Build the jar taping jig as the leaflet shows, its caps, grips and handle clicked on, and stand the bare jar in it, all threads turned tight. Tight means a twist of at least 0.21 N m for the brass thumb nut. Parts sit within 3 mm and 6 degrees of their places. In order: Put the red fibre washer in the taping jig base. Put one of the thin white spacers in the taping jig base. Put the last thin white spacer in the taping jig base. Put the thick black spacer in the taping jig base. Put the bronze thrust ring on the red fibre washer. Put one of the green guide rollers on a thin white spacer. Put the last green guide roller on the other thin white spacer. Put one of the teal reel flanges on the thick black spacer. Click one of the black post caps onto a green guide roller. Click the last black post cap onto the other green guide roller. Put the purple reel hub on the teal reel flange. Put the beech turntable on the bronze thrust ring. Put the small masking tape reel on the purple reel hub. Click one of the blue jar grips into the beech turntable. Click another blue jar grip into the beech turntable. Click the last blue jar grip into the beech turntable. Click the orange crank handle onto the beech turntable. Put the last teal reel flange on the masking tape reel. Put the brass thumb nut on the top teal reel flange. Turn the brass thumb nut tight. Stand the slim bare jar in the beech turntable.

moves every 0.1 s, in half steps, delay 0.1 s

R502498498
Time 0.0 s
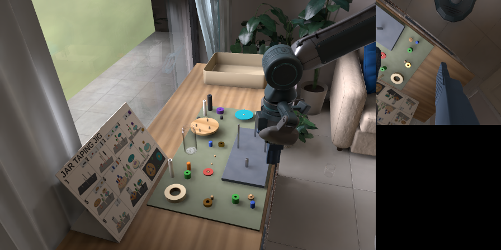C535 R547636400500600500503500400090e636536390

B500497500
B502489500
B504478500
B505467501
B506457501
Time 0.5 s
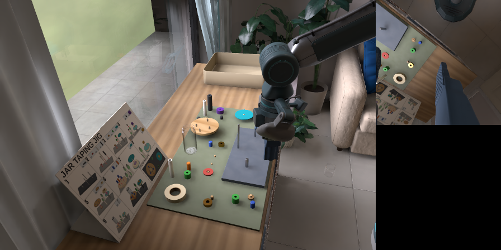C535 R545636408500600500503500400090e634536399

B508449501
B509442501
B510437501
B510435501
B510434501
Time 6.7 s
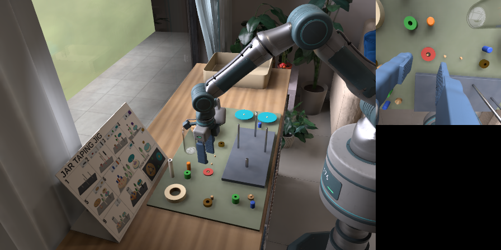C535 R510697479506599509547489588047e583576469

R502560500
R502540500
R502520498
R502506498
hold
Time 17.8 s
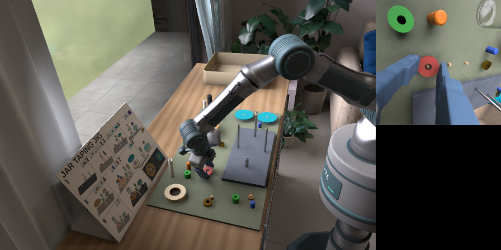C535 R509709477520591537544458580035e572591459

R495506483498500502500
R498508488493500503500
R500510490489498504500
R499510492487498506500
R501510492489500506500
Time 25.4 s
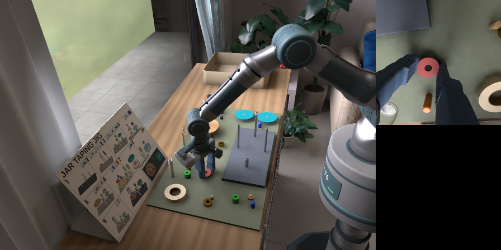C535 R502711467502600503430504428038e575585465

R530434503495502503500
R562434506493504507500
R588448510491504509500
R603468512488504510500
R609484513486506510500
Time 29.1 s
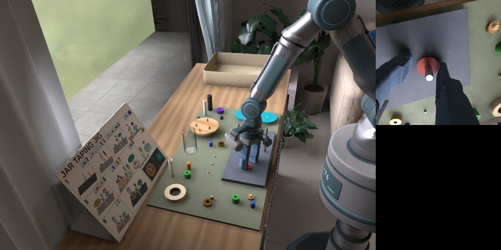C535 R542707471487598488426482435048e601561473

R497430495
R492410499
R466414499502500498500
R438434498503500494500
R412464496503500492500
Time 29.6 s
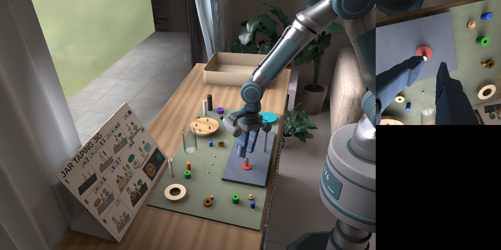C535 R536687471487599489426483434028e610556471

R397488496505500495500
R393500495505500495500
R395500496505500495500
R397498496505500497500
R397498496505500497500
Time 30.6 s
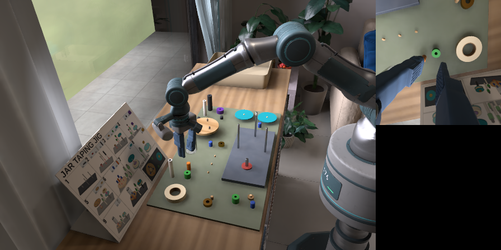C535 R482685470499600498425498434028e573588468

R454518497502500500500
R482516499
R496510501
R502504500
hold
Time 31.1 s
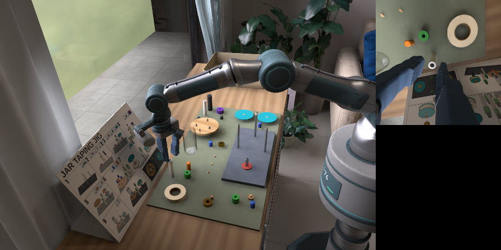C535 R470689469500600500425500434028e564605467

hold
hold
R504520501
R504540503
R505544505
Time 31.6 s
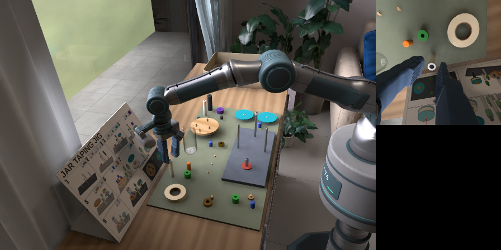C535 R470693469500600499425500434028e564605467

R507532505
R510518504
R506504501
hold
R502496498502500500480
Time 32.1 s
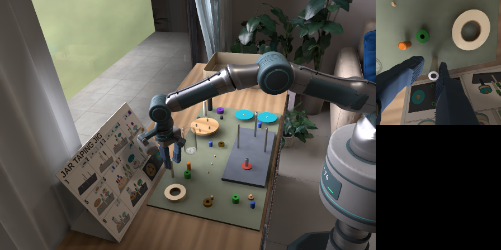C535 R471699470500600499425500434028e563607468

hold
hold
hold
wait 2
R502494500
R502480500
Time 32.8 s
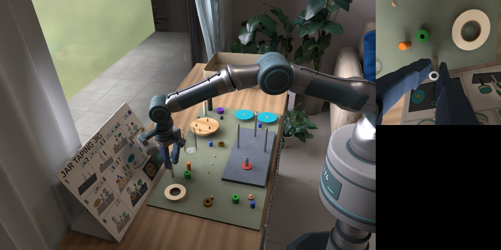C535 R471699470500600500425500434014e563607467

R504464501
R504460499
R510464502
R532462513500506500500
R558456527500512500500
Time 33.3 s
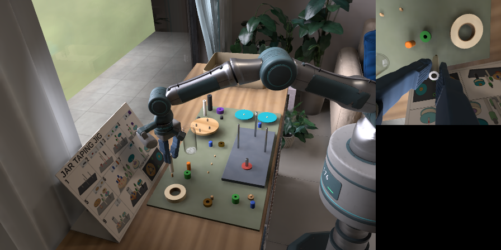C535 R473690471500600500424500435014e566600468

R577452538498516500500
R587454542498518498500
R590458545500520498500
R590458543500520498500
R590458543500520498500
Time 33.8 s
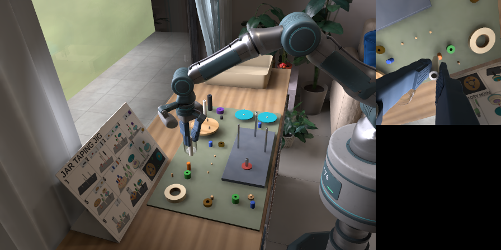C535 R496678482499600499414499449014e584575473

R588458544500518498500
R590458545500518498500
R590458543500520498500
R590458543501520496500
R588458544501520496500
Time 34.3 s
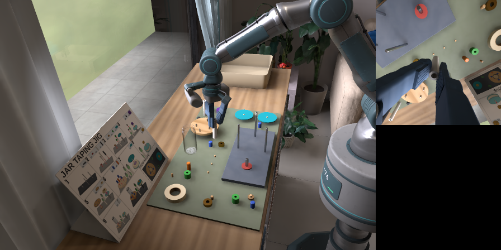C535 R520668494499600499406499465014e604560477

R588458544500518498500
R585460542502518498500
R566478531502514498500
R544498519500510498500
R519508509
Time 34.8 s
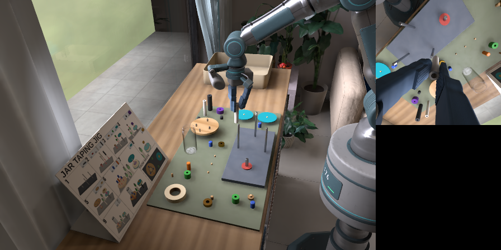C535 R539661503499600499402499479014e619552478

R506508503
hold
hold
hold
hold
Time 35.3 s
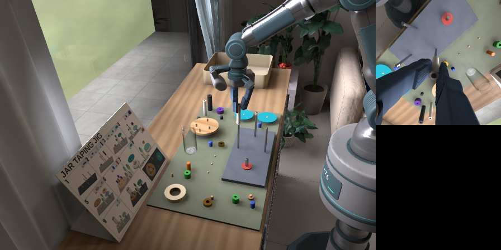C535 R539663504500600499402500480014e619552478

R504500499
R506504501502500500500
R504506501
R502506498
R502508498
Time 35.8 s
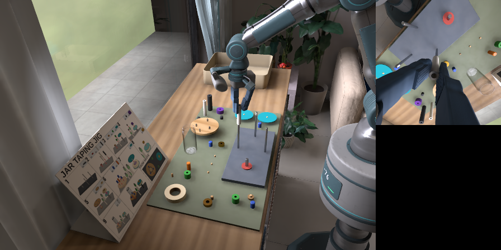C535 R540664504500600500402500480014e619552478

R502508498
hold
R502500498
hold
hold
R502516498
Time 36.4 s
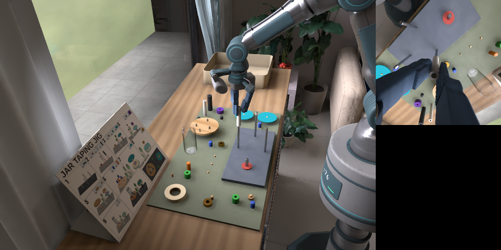C535 R539666504500600500402500480014e618553478

R502538498
R502554498
R502560498
R502562498
R502564498
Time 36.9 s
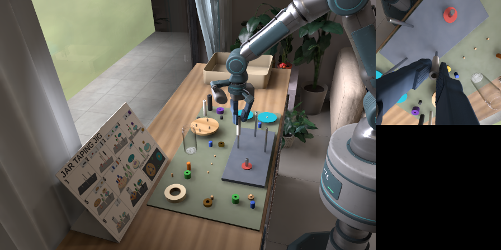C535 R539680504500600500402500480014e611556481

R502562498
R502558498
R502542498
R502526498
R504510499
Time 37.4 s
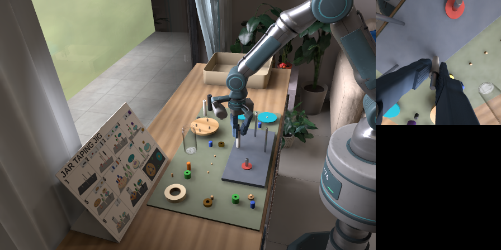C535 R539694504500600500402500480014e604561483

R502502498500500500514
hold
R502496498
hold
hold
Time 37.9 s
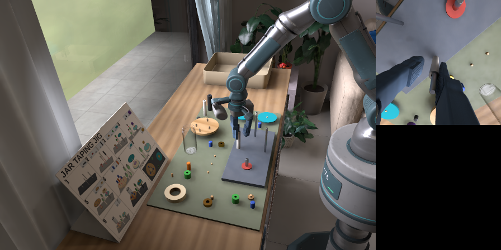C535 R539694504500600500402500480028e603561483

hold
R502494498
R500480498
R498460498
R498432498
R497414504
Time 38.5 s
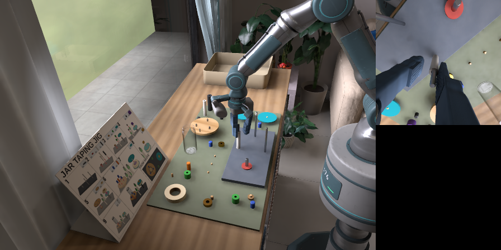C535 R539689504500600500402500480028e607558482

R487428528
R475458559
R465490582
R461506591
R461510595
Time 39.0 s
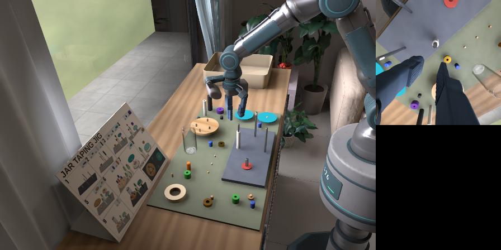C535 R533677517500600500402500480028e605561488

R461510595
R461512593
R459512593
R459510593
R459510593
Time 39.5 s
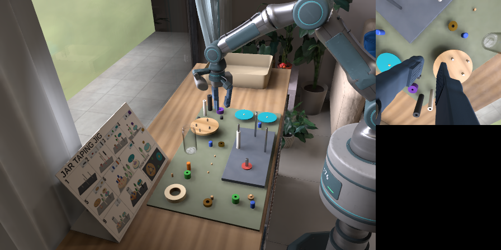C535 R521681543501600499402501480028e594574502

R461510593
R461512593
R459512593
R462512589
R472518564
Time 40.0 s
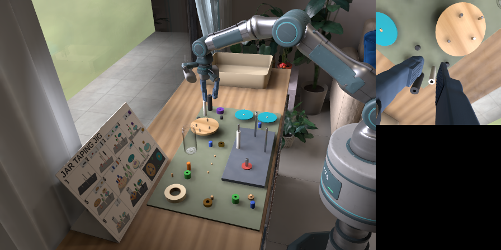C535 R510684569501600499402501480028e584597518

R484522538
R494518513
R500510502
R502504498
hold
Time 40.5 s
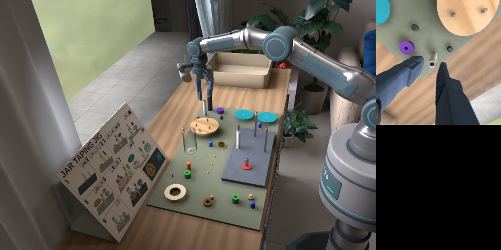C535 R507689577500600500402500480028e582605521

hold
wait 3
R503496496
R503496494
hold
hold
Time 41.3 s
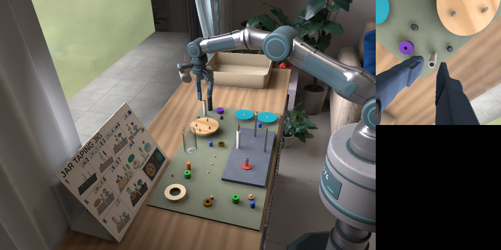C535 R507689577500600500402500480028e582604521

hold
R504510499
R506524499
R507534497
R507534497
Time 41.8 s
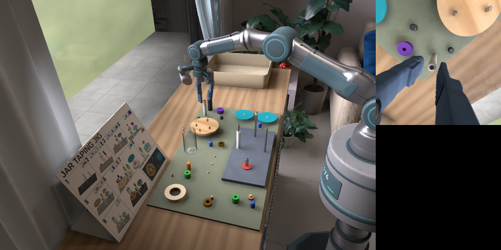C535 R507694577500600500402500480028e582606521

R508526499
R510516500
hold
R504498499
hold
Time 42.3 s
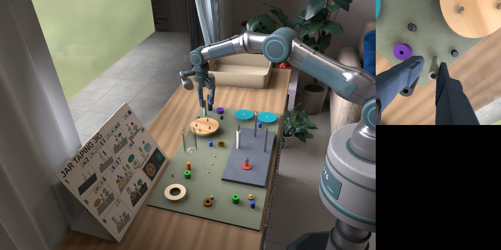C535 R508699577500600500402500480028e582606522

R502498498500500500480
hold
hold
hold
hold
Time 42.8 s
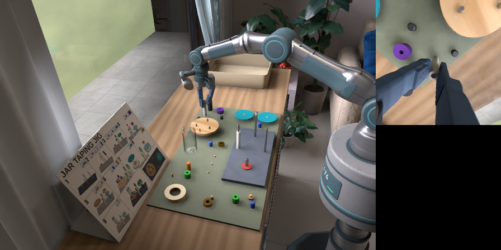C535 R508699577500600500402500480014e582606522

hold
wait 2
R503486496
R503470496
R505460497
R505462497
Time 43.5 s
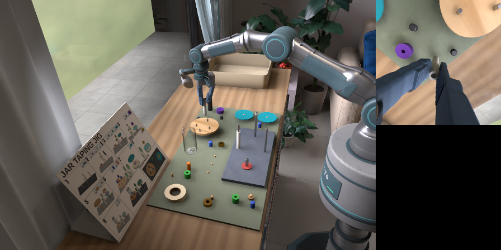C535 R508695577500600500402500480014e582605521

R513466482
R531462458500498500500
R547458434500496500500
R557460420500496500500
R560464416498496500500
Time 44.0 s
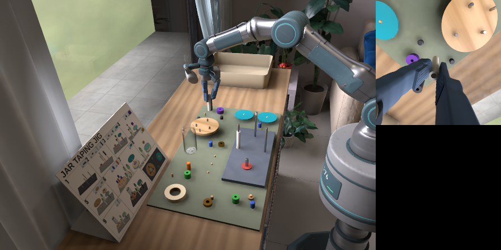C535 R517685565500600500403500477014e590585513

R560466416498494500500
R560466416498494498500
R560466414498494498500
R560466414
R560466414498496498500
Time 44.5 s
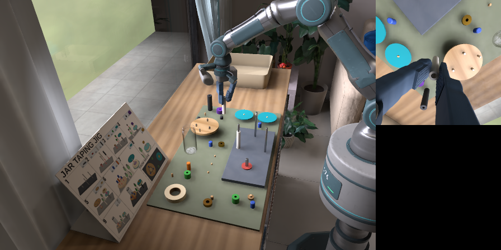C535 R532677542499600500404499473014e604565498

R560466416500494498500
R560466416498494500500
R560466414498496500500
R560466414498496498500
R560466416498494498500
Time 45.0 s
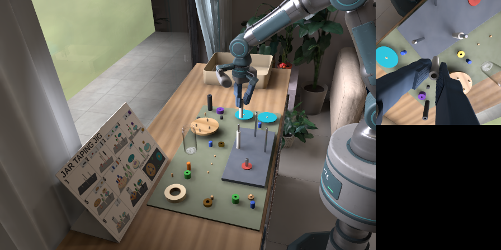C535 R547669522499600500405499469014e618554486

R558466416498494498500
R558466416498496500500
R558468416498496500500
R552476427498496498500
R537494447498496498500
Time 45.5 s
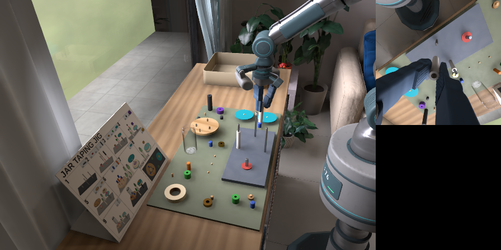C535 R563660498499600500407500464014e640546472

R519508471
R506510489
R502506498
hold
hold
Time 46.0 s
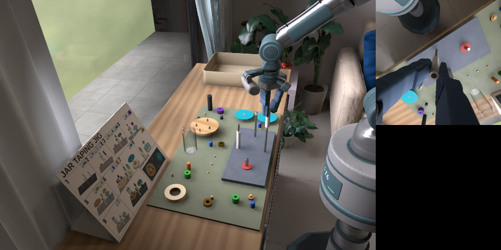C535 R565663494500600499407500463014e641545471

hold
hold
hold
R500498500
hold
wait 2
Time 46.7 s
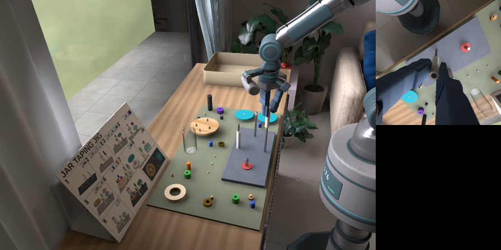C535 R565663494500600499407500463014e641545471

R502502500
R502504500
R502506498
R504508499
R504510499
R502510498
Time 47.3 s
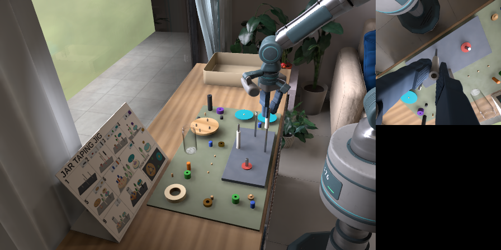C535 R565665494500600499407500463014e640546471

hold
hold
hold
R502516500
R502538500
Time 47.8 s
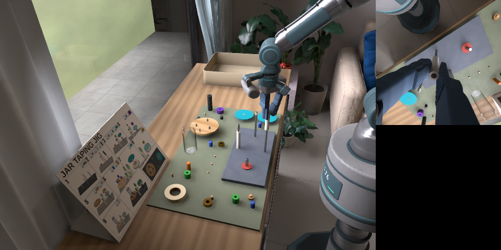C535 R565666494500600499407500463014e639546472

R502554500
R502560498
R502562498
R502562500
R502562500
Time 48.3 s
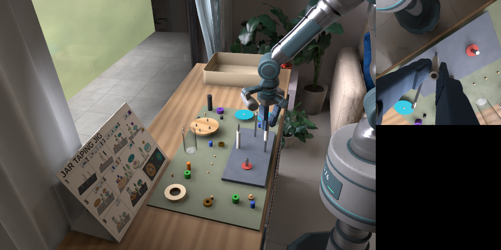C535 R565682494501600499407500463014e627549475

R502558500
R502544498
R502526498
R502510498
R502500500500500500514
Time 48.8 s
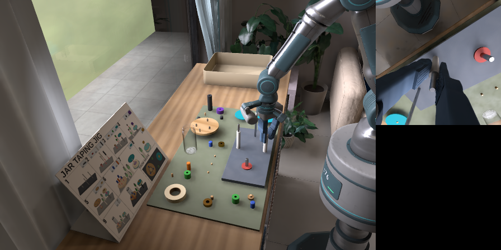C535 R565694494500600499407500463014e619552478

R502498500
hold
hold
hold
hold
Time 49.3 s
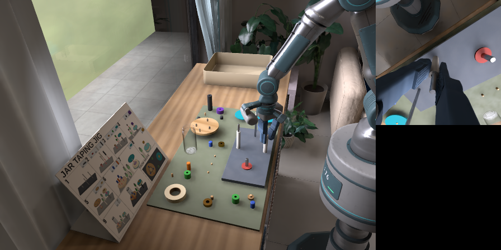C535 R565695494501600499407500463028e618553478

R502498498
hold
R502494498
R498478498
R496456497500500500508
